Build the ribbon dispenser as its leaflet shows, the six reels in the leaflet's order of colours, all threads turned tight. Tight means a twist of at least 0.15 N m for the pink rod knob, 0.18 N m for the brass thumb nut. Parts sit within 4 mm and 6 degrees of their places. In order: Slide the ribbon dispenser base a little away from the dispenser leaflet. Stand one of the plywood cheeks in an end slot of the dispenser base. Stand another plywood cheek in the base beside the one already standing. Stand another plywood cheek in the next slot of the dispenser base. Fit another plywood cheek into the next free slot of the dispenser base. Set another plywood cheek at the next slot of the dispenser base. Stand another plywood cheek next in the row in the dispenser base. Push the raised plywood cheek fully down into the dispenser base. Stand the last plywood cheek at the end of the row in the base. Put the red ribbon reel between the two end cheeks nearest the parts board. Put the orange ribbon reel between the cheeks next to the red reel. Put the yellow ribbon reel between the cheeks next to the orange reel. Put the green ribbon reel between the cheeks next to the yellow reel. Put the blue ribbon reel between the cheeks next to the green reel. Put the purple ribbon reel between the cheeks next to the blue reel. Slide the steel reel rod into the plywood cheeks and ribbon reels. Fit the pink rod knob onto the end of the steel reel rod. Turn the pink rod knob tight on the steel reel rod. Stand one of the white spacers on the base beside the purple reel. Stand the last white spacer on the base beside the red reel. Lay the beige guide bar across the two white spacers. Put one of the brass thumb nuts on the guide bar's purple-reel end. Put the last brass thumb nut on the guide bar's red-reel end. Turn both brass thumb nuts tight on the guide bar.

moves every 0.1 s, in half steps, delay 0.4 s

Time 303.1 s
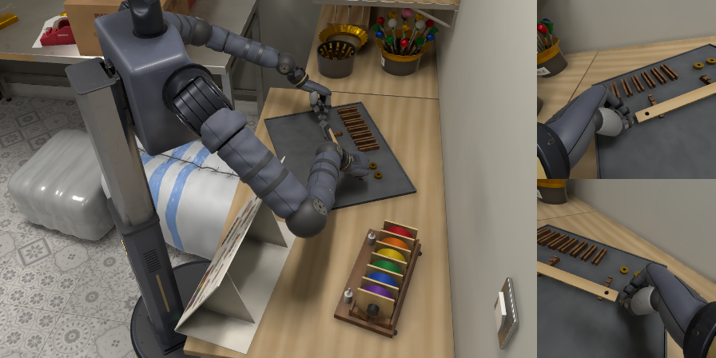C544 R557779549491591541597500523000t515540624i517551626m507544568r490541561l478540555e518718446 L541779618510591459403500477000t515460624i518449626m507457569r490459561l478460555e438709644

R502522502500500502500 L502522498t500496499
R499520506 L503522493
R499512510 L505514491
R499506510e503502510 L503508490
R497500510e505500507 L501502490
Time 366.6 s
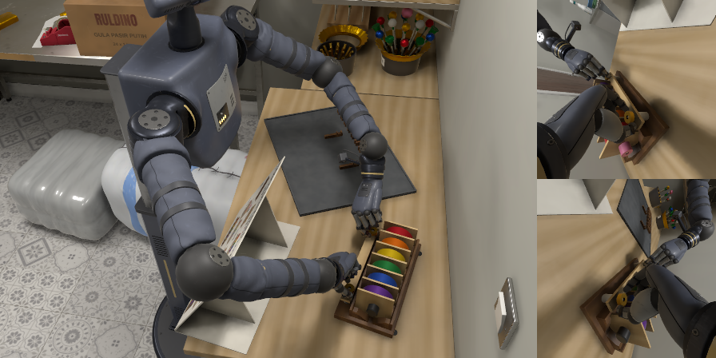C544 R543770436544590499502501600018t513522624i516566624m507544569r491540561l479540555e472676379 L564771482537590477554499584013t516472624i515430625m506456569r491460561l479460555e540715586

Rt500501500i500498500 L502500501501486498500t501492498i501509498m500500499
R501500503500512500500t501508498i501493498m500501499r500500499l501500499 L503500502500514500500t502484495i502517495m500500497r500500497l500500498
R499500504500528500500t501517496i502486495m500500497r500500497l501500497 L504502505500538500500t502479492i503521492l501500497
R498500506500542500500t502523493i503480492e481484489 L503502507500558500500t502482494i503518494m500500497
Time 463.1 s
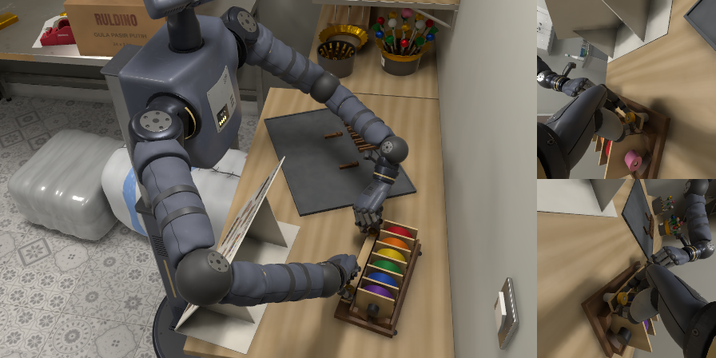C544 R543772436544590503493500600017t514523624i515567625m507543565r490541558l478540553e472679379 L564772481521590462587500549009t515470624i515436625m506455563r490457556l478458551e538721576

R498500503500534500500t501517495i502485494m500500497r500500497l500500497
R497498505500554500500t501513496i502488496
R497498508500568500500t502514496i502487496m500500497r500500497l501500497e488464489
R499498509500570500500t503518495i503484495m500500497r500500497e522440500
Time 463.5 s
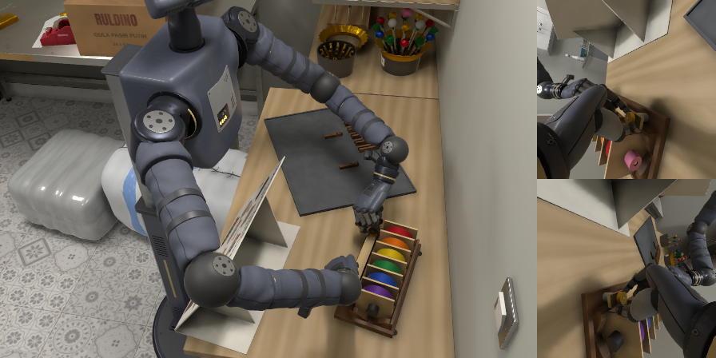C544 R543772436542590515466500594013t515525625i515564626m507543574r490540566l479539559e474684381 L564772482521590462587500549009t515470624i515436625m506455563r490457556l478458551e538721576

R499498509502562501500t504520494i503482494m500500497l501501498e560418519 Le500500500
R498496506503546499500t504522493i503481493m500500497r500500497l500500498e570422529 Le500502500
R497498501500524500500t505524492m500500497l500500498
Rm500500497r500500497l500500498
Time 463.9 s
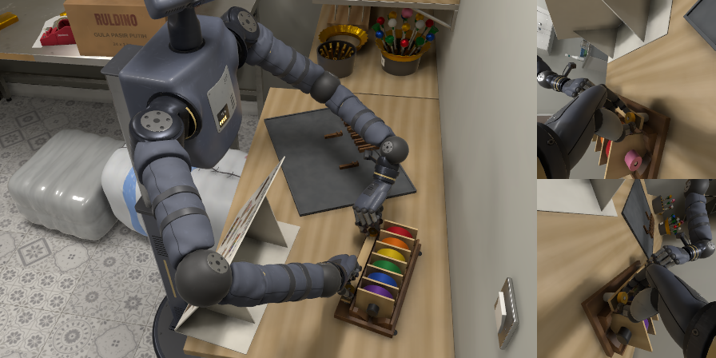C544 R543772436544590497506501600011t514527624i516562625m507544571r490540563l479539556e471679379 L564772482521590462587500549009t515470624i515436625m506455563r490457556l478458551e538721576

R496496499500502500500t505518495i502486495m500500497l500501498
Rt505518495m500500497r499501498
Rt505520494i503482493l500501499
R496498502t503512497i502489496
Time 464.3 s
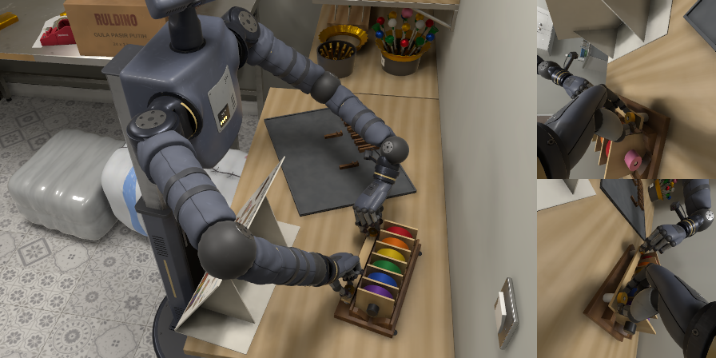C544 R543772436541590486533500595010t513527624i516561625m507544567r491540559l479540554e482666383 L564772482521590462587500549009t515469624i515436625m506455563r490457556l478458551e538721576

Rt500502500i500498500m500500501r501499501
R493498503500492500500t500499500i500501500l500499501
R495498504500474500500t500498500i500502500
R497500498498454499500t500497500i500503500m500500501e425580471
R498500489497438501500t500499499i500504500
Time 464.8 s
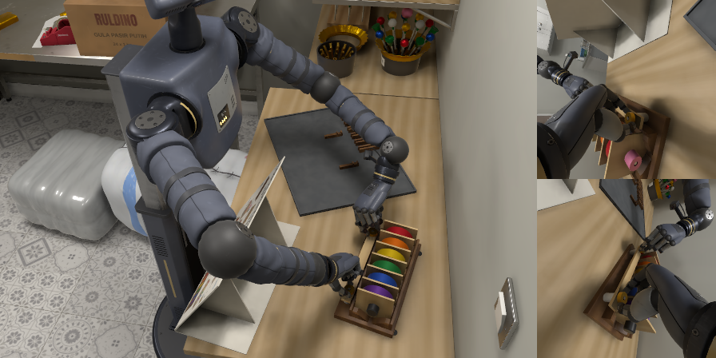C544 R543772436541590486533500594010t514528624i515562625m507544564r490541557l478541552e482666383 L564772482521590462587500549009t515469624i515436625m506455563r490457556l478458551e538721576

R500498490500430500500t501502500i500497500m499500509r499501508l501499507
R502498494502434501500t502508499i501494499r499501507l501499506e508538510
R503498499503444499500t502516497i502487496m500500504r499501503l500500503
R502498501500468500500t501504500i500502500m500501503r500500502l500500502
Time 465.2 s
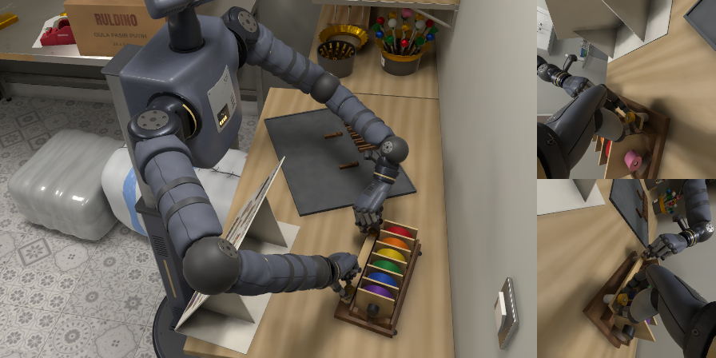C544 R543772436543590493516500599015t514524624i515564625m507544565r491540558l478540553e474675380 L564772482521590462587500549009t515470624i515436625m506455563r490457556l478458551e538721576

R499498502500496500500t499506499i500495499m500500501r500500501l500500501
R498498503500524500500t500514496i502486496m500500498r500500499l500500499 L499498502
R498500506500546500500t501521493i503478492r500500497l501500497e479482488
R497500508498560499500t502521493m500500497
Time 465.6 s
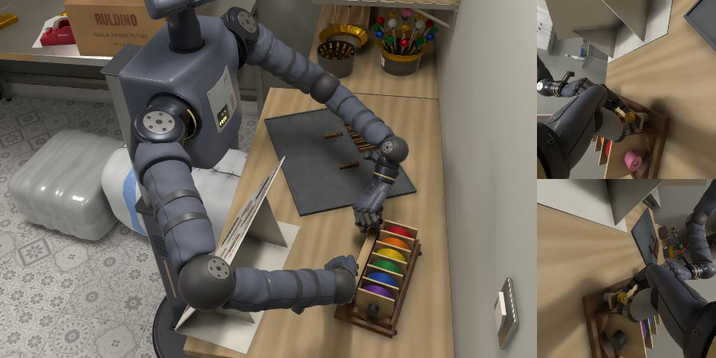C544 R543772435542590514470500595011t516527624i516562625m506543573r490540565l479539558e472685381 L564772482521590462587500549009t515469624i515436625m506455563r490457556l478458551e538721576

R500498507498564499500t502522493m500500497r500500497l501501497
R500498507500556500500t503522493m500500497r500500497
R500498507503540499500m500500497l500500498
R500496507503530499500m500500497r500500497l500500498
